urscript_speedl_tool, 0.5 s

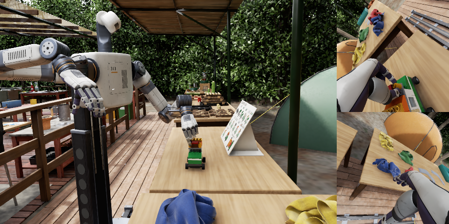R -259 112 803, 0 100 0, 88 0 -47, 96, tips 15 -12 123, 21 106 124, 4 106 125, -13 107 122, -28 104 102. L 92 342 1219, 19 98 -2, 7 1 100, 5, tips 16 -31 124, 16 -58 126, 7 -45 63, -10 -43 56, -22 -42 51. Base. Camera 468, -1 15 99, 100 4 0

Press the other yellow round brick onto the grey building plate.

speedl(in_tool([0.000, 0.000, 0.000, 0.00, 0.00, 0.00]), a=5) # right
rq_move(0) # right
set_thumb([0.000, 0.000, 0.000]) # right
set_index([0.000, 0.000, 0.000]) # right
set_middle([0.000, 0.000, 0.000]) # right
set_ring([0.000, 0.000, 0.000]) # right
set_little([0.000, 0.000, 0.000]) # right
speedl(in_tool([-0.008, 0.005, -0.075, 0.00, 0.00, 0.00]), a=5) # left
rq_move(208) # left
set_thumb([-0.004, 0.016, 0.000]) # left
set_index([-0.002, -0.025, 0.000]) # left
set_middle([0.000, 0.002, 0.015]) # left
set_ring([0.000, 0.003, 0.009]) # left
set_little([-0.001, 0.002, 0.006]) # left
set_base([0.000, 0.000, 0.000])
